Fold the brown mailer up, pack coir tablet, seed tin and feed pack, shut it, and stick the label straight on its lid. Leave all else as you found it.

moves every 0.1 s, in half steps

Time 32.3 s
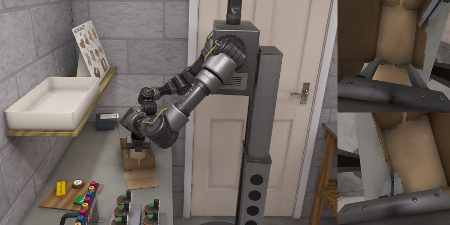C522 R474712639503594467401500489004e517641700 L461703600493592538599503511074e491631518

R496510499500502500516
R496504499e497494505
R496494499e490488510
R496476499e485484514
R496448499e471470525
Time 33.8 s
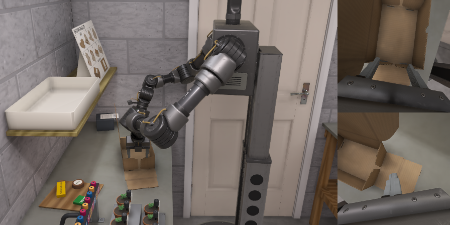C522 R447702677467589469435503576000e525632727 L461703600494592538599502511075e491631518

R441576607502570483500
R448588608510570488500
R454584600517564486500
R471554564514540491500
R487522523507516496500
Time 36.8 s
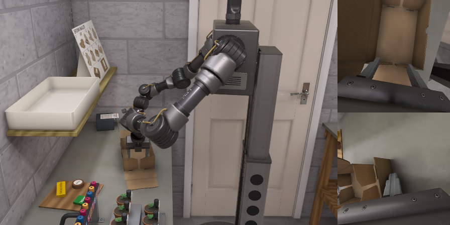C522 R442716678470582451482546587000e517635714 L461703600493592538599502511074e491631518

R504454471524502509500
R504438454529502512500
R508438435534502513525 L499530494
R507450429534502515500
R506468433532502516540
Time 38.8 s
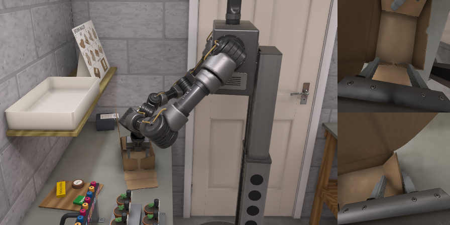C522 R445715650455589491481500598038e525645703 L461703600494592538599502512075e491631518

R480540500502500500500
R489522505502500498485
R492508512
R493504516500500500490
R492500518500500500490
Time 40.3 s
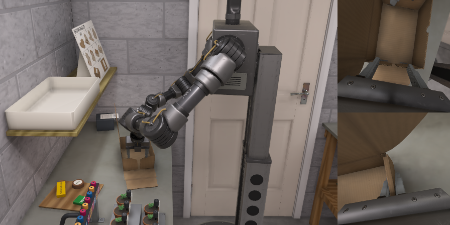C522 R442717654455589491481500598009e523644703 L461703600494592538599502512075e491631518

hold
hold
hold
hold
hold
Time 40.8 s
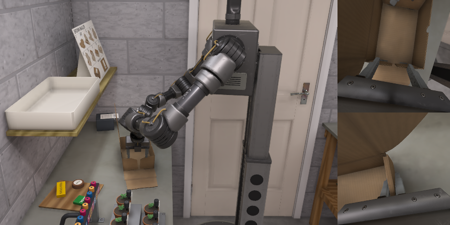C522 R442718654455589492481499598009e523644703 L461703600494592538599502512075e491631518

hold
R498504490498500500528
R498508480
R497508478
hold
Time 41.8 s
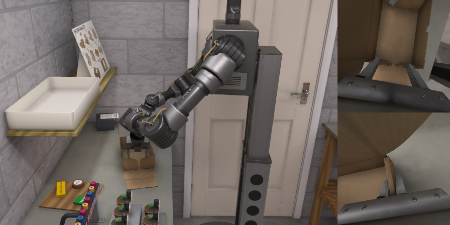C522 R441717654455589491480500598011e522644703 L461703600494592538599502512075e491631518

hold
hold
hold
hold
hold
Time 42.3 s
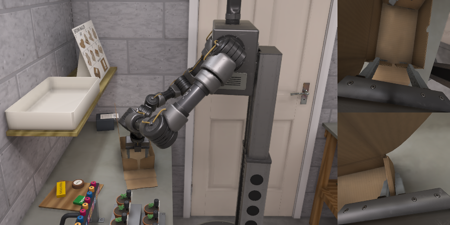C522 R441717654455589492480499598009e522644703 L461703600494592538599502512075e491631518

hold
hold
hold
R497506505
R497516505
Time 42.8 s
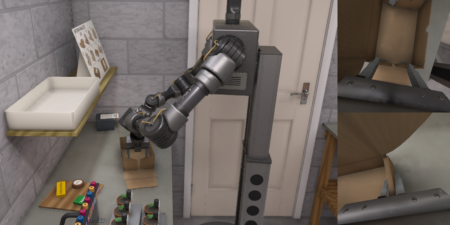C522 R441718654455589491480500598009e522644703 L461703600494592538599502512075e491631518

R497520505
R497528505
R497536505
R497542505
R497542507
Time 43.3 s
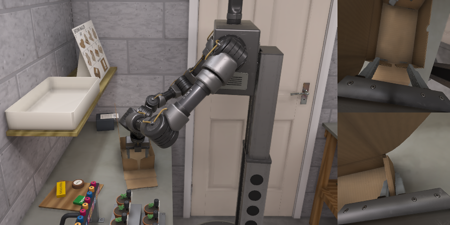C522 R441718654454588491481500598009e522643702 L461703599494592538599502512075e491631519

R499542506
hold
hold
hold
R497536505
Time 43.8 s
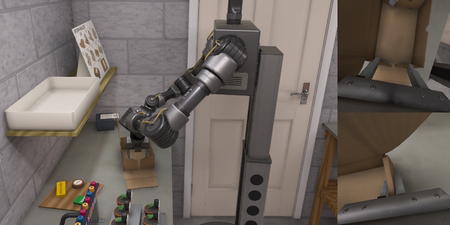C522 R441719654456589491480500598009e521644702 L461703599494592538599501512075e491631519

hold
R497538505
R497540505
hold
hold
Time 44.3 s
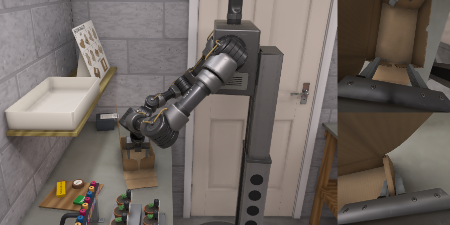C522 R441719654455589491480500598009e521644702 L461703599494592538599501512074e491631519

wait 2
R497542505
hold
R497544505
hold
R497544505500500500500
hold
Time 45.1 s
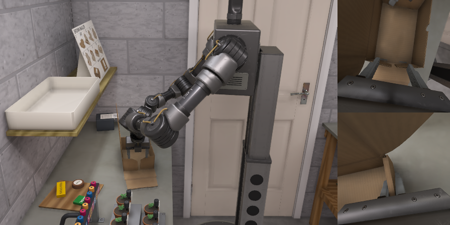C522 R441719654455589491480500598009e521643702 L461703599494592538599501512074e491631519

hold
R499548504
R501552504
hold
R501552506
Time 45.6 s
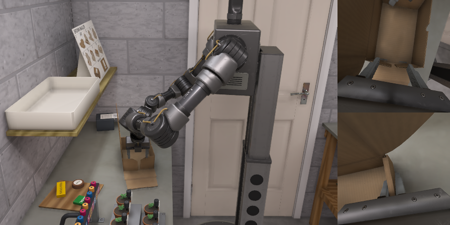C522 R441719654456589491480500598009e521643701 L461703599494592538599501512074e491631519

hold
hold
hold
hold
R501552504
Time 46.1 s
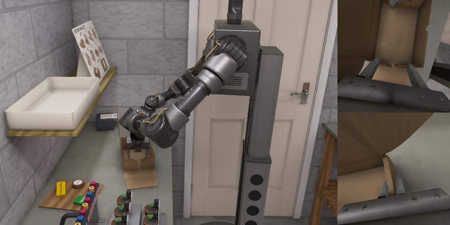C522 R441720654456589491480500598009e521644701 L461703599494592538599501512074e491631519

R501552504500500500510
R501550506500500500504
R500550508504500501512
R498546511509500504500
R496544511512498508512
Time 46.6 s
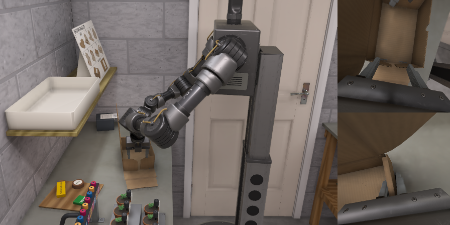C522 R441720655457590495481496598019e520643700 L461703599494592538599501512074e491631519

R495544513516498509500
R496544511514498509500
R496546511
hold
hold
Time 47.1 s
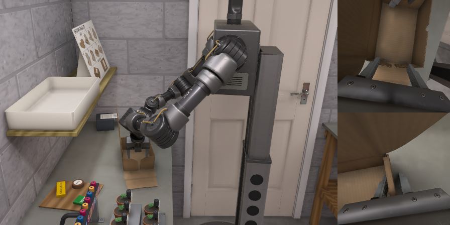C522 R441720655455590501479488597030e520643700 L461703599494592538599501512074e491631519

R498528509
R497512505501502506490
R498500498488502503500
R496492491476502501500
R496490493480502502500
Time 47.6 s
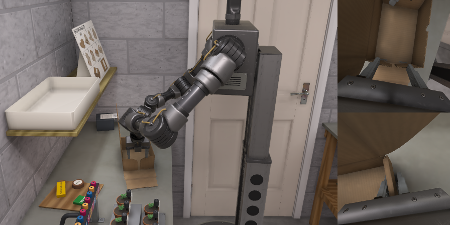C522 R441718655456590492480499598020e522644701 L461703600494593537599501512074e491631518

R497496497
hold
hold
hold
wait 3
R496504499
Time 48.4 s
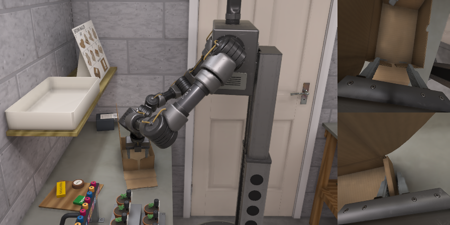C522 R441718654455589491480500598020e523644702 L461703600494593537599501512074e491631518

hold
R496504499
hold
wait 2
R498508500500500500480
R498516502 L500516500
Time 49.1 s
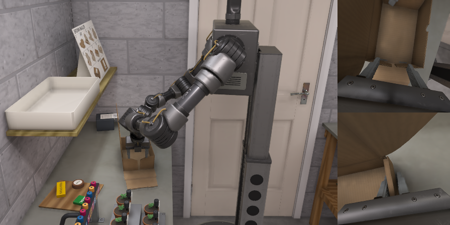C522 R441718654455589491480500598020e523644702 L461703600494593537599501512074e491631518

R498520502 L497508507
R498522502 L497498515
R497526505 L494482518
R497528505 L494468510500496498500
L496474482502474502500
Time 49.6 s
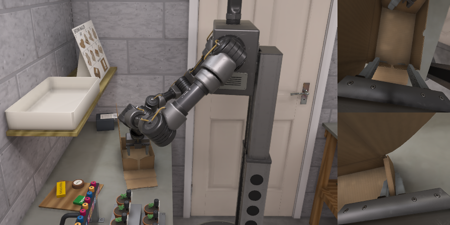C522 R441719654455589491480500598009e523644701 L461699602495593537599500513076e489630520

L500494453505450503500
L504512434507438503500
L505522429508436500460
L505526429507436496460
L502524434505436495460e554508449
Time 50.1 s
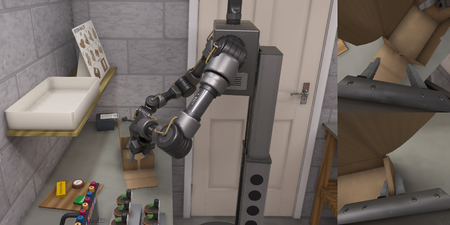C522 R441719654455589491480500598009e523644701 L463701586475591534579499561064e504634504

L502528434503436493460
L502534432500436492460
L502540434496436493464
L500546434495436495500
L501548438495436495500
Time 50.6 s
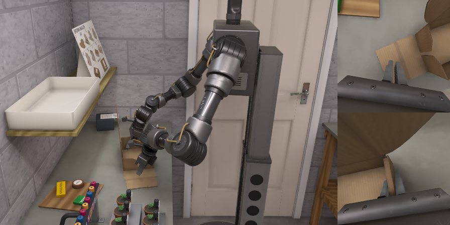C522 R441719654455589491480500598009e523645701 L465709568465592516532496595000e516638497

L501548438495436495500
L500546443495436495500
L499542449495442495500
L497528468495462497500
L495512489
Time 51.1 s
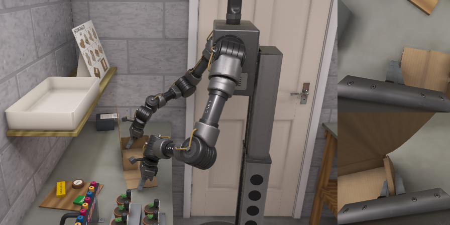C522 R441719654455589491480500598009e523645701 L466720554466594494481500598000e524643500

hold
hold
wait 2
L492504502
L490504502
L493504504
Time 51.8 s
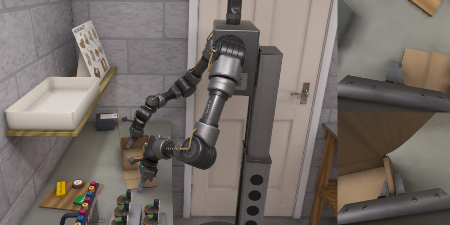C522 R441719654455589491480500598009e523645701 L466720554466594493481500598000e524643500

Le494498499
hold
hold
R499530504 L493512506
R499532504 L490518512
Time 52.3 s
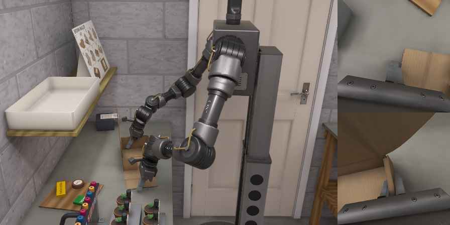C522 R441719654455589491480500598009e523645701 L466721554466594493481500598000e523643501

L490514519
L489508525
R499532504500500498500 L488506529
L488504531504500499500
L489500517506500501500
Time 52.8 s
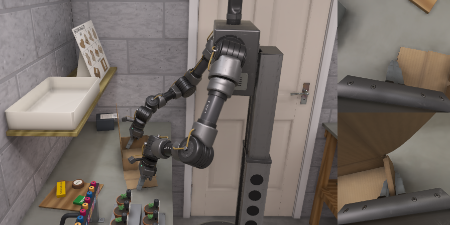C522 R441719654455589491480500598009e523645701 L465721558467594492480501598000e522645504

L490494519513500503500
L492476518524500505500
L493460522535500509500
L491452533539500512500e519472449
L489450541539500512500e519476457
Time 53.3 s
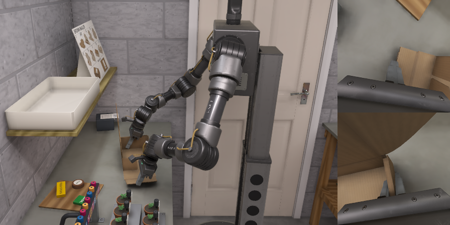C522 R441719654455589492481499598009e522644701 L464714560461592510480481596000e526641496

L486452556541500511500e521488473
L482460569541500511500
L479478582537500510500
L479502582528498508500
L487546542515500503500
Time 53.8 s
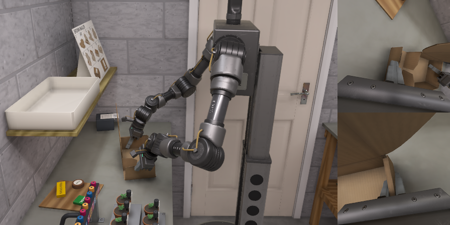C522 R441719654455589491481500598009e522644701 L461706576452580537483450585000e530642495

R500530502 L497576497
L500566484495502497500
L497530497487500495500
L490478521479498496500e472504521
L488444537469498499500
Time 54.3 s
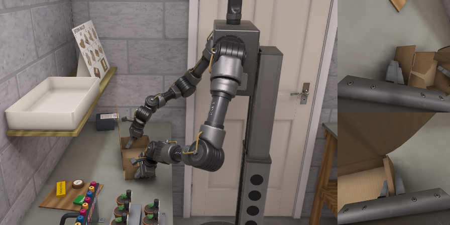C522 R441719654455589492481499598009e523644701 L461715576454583532482456588000e530645500

L484432557463498500500
L482438569461498500525
L481452572463498500500
L483470563465498499540
R500524500 L484488557467498499530
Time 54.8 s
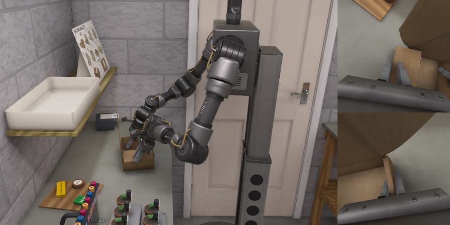C522 R441719654455589491481500598009e522644701 L458701591453588503481486597026e518650522

R500518500 L486496548471500498500
R500516500 L488500529481500498500
hold
hold
hold
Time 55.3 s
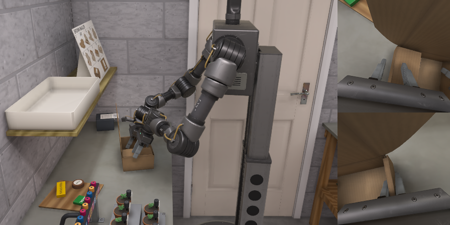C522 R441719654456589491481500598009e523645701 L457700598454588491480500598042e512651533

hold
hold
L492512518500500498513
L489522535500500498510
L488534531500500498500
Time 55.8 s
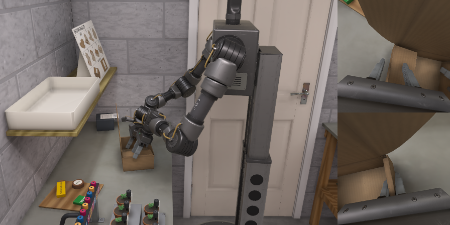C522 R441719654456589492481500598009e523644701 L456702601454588491480500598051e510650536

L489544517500500498494
L488548503
L485550495500500500496
L478554493
L474554493500500500494
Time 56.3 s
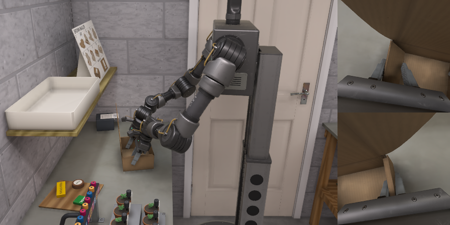C522 R441719655456589492481500598009e523644701 L453714603455589491480500598042e505647538

R500516500 L480538494e482490504
L490524494502500498483e492494500
L495512489
L496506482500500498490
L497502484500502500490
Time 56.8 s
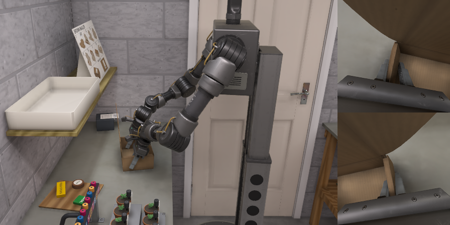C522 R441719655456589492481500598009e523644701 L452718600456589491481500598026e504646538

L498498482500500500490
L499498486500500500473
hold
hold
hold
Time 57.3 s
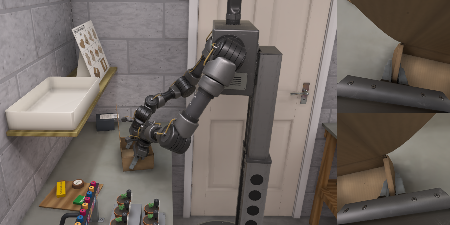C522 R441719654456589491481500598009e523644701 L452717598456589492481499598010e505647535

hold
hold
hold
L496500501
hold
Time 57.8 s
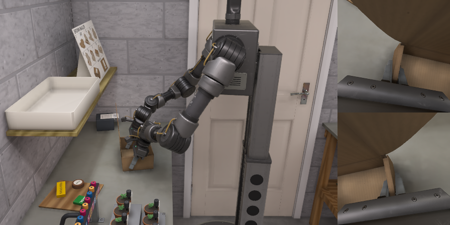C522 R441719654456589491481500598009e522644701 L452717598456589491481500598009e505647535

L498498500
hold
hold
hold
L498508500
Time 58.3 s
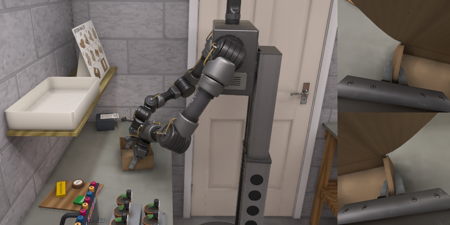C522 R441719654456589491481500598009e522644701 L452717598456589491481501598008e505647535

L498516500
L496520501500500502500
L496526501
L496534501
L494542501
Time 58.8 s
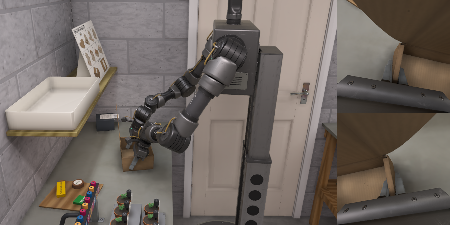C522 R441719654456589492481500598009e522644700 L451718598455589491481500598009e504646535

L494548501
L494552501
L494550499
L492546502500500502500
hold
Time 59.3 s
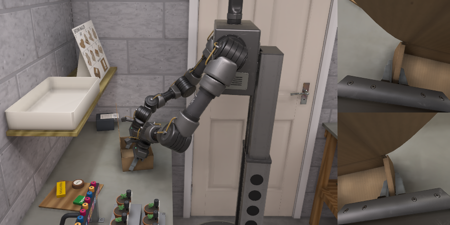C522 R441719654456589492481500598009e522644700 L452720598456589491481500598009e504646536

R492508502500500498500 L492506502500500498500
hold
hold
R500506500
R502506498 L500506498
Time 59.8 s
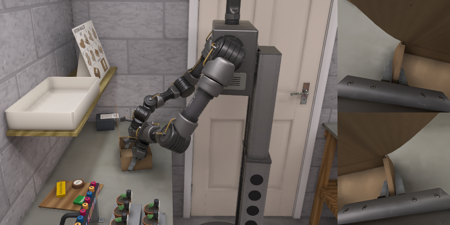C522 R439719655457590492482500598009e522644700 L451720598457590492481500598009e505647536

hold
R503506487 L501506487
R506506472 L504506472
R508506459 L506506460
R509506457 L507506458
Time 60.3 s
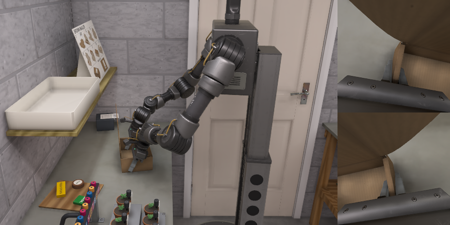C522 R440719651457590492482500598009e521645698 L451720594458590492481500598009e506647532

R508506470 L506506470
L503506485
L500506498
hold
hold
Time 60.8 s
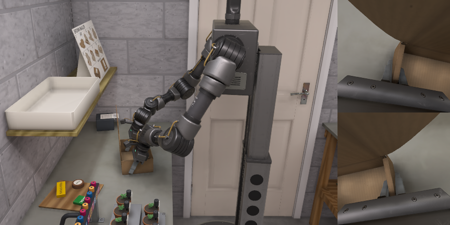C522 R441719647457590492481500598009e521645696 L452720590458590492481500598009e507647529

R500500500500500502521 L497498497499500506521
R498494500499500504500 L495492495
R498488500 L495484495497500507500
R500476502 L500476498
R511450502 L511448504
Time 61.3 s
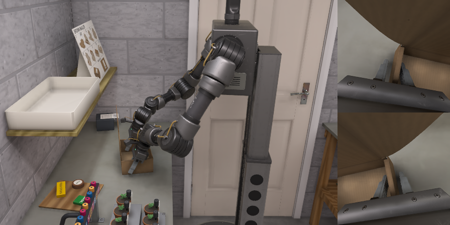C522 R441717647456589491482500598030e522645697 L452716590455589491481500598030e507646527

R519422502498496502510 L520422506504502501530
R519406502494478510500e521496549 L513404503521514504500e553516464
R515400503490458519500e517484570 L503400493537528508500e564510437
R508400517489446523500e510472584 L504410462539530518500e558484389
R499400531486444521500e503460587 L516422433534526525500e557456348
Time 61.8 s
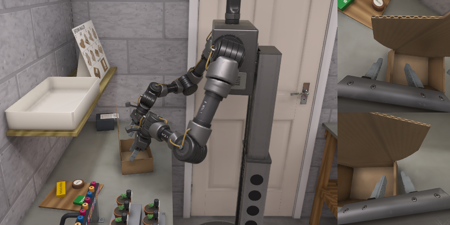C522 R445693649450583474457502590040e527643711 L454694588450585517497479598060e520648514

R484404538489446517500 L525436417521520532500e583452355
R472412539491450514500 L525446410510512537500e606460385
R459416538490452512500 L521448407494504540500e615478428
R456420534490454510500 L513444411483496543500
R458420534488454509500 L509444412474490542500
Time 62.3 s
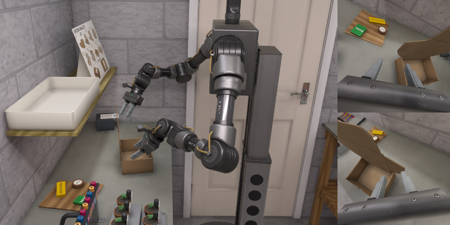C522 R437670658458573446422501563040e519628726 L460678566428565526514477596060e545640489

R471422543485454507500 L509450412468486542500
R481428545485460507500 L513460417465482536500
R492454528491476504500 L511478446476486524500
L505492476
R500500498
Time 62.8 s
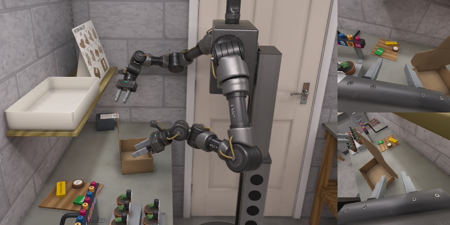C522 R433656666471565430408502539040e510616731 L462670551413549507508500600060e564646497

hold
hold
hold
R502500502
R504498501 L504500499
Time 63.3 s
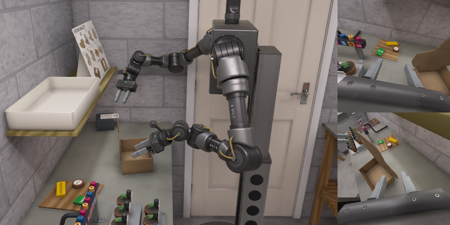C522 R432656666471565430408502539040e510616730 L462670550413549506507500600060e565646498

L506500499
R502498500
hold
hold
L500500500
R500506500 L500504500
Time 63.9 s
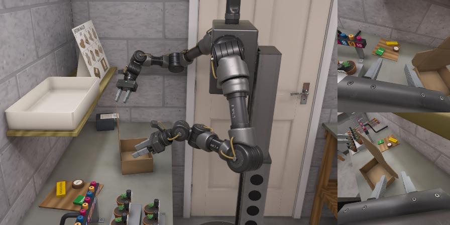C522 R433655666471565430408502539040e511616731 L463670550413549506507500600060e566646498

R500516498e500516500 L500516498e498514498
R500528498e500530500 L500530500e498532498
R500540500e500542500 L500542500e498542498
R500550500e502546500 L498550500e500542500
R500552500e502546498 L500550500e500542500
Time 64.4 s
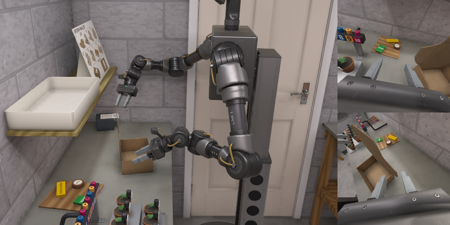C522 R433664666471565430408502539040e511624731 L463678550413549506507500600060e565653497

R500546500e500544500 L500544500e500542500
R500544500e500544500 L502544500e500542500
R500544500e500544500 L500544500e500542500
R500542500e500542500 L500544500e500542500
R500540500e500542500 L500540500e500542500
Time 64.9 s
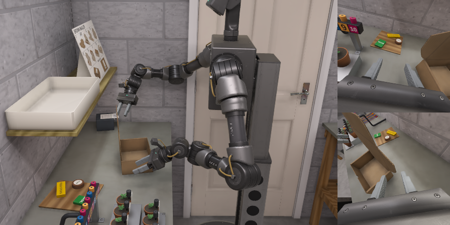C522 R433676666471565430408502539040e511635730 L463690550413548506507500600060e565665497

R500538500e500542502 L500540500e500542500
R500542500e500542500 L500542500e500542500
R500542500e500542500 L500540500e500542500
R500542500e500542500 L500540500e500542500
R500536500e500540502 L500536500e500542500
